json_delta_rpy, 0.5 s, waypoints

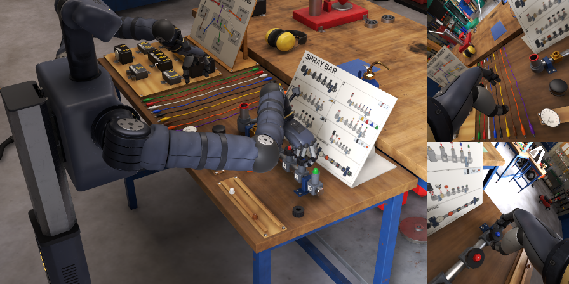R 617 -148 954, 0 1 -100, 38 -92 -1, 26, tips 13 25 124, 23 67 125, 6 67 125, -10 41 57, -22 41 51. L 495 327 1062, 0 0 -100, -98 -18 0, 60, tips 15 -9 124, 24 -84 125, 6 -85 126, -10 -40 66, -21 -39 60. Base. Camera -232 -1348 1985, 35 76 -55, 89 -45 -5

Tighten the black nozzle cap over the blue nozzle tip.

{"right": {"position": {"x": 1.5, "y": -0.2, "z": 0.2}, "rotation": {"roll": -0.2, "pitch": 0.3, "yaw": 32.8}, "grip": 0.35, "thumb": {"thumb_x": -0.1, "thumb_y": -4.3, "thumb_z": 0.0}, "index": {"index_x": 1.1, "index_y": 3.4, "index_z": 0.1}, "middle": {"middle_x": 0.2, "middle_y": 3.3, "middle_z": -0.1}, "ring": {"ring_x": -0.2, "ring_y": -0.6, "ring_z": 0.5}, "little": {"little_x": 0.5, "little_y": -0.5, "little_z": 0.5}}, "left": {"position": {"x": 0.7, "y": -0.2, "z": -0.1}, "rotation": {"roll": 0.0, "pitch": 0.1, "yaw": 0.0}, "thumb": {"thumb_x": 0.1, "thumb_y": -0.1, "thumb_z": 0.0}, "index": {"index_x": 0.0, "index_y": -0.2, "index_z": 0.0}, "middle": {"middle_x": 0.0, "middle_y": -0.1, "middle_z": 0.0}, "ring": {"ring_x": 0.0, "ring_y": 0.0, "ring_z": -0.1}, "little": {"little_x": -0.5, "little_y": 0.2, "little_z": -0.6}}, "base": {"forward": 0.4, "left": 0.0, "turn_left": 0.0}}
